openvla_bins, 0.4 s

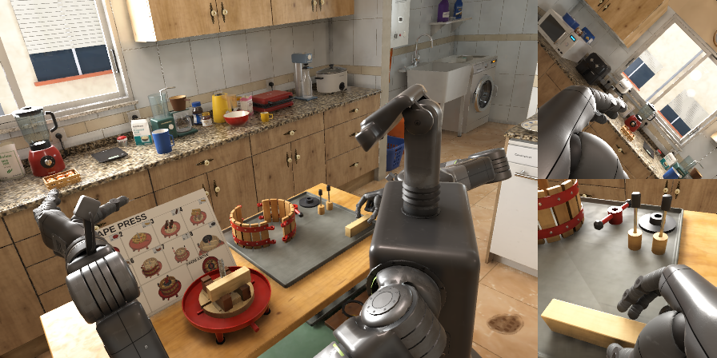R 367 148 1432, -39 92 2, -61 -27 75, 35, tips 15 22 124, 23 72 126, 7 72 125, -10 40 66, -21 39 59. L -314 36 647, 0 -43 90, 100 6 2, 96, tips 15 12 123, 21 -106 124, 4 -106 125, -13 -107 122, -28 -104 102. Base. Camera 1622, -10 -91 -41

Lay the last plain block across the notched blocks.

128 131 129 128 128 128 94 128 128 128 128 128 128 128 128 128 128 128 128 128 128 128 128 128 128 128 128 128 255 128 128 128 128 128 128 128 128 128 128 128 128 128 128 128 128 128 128
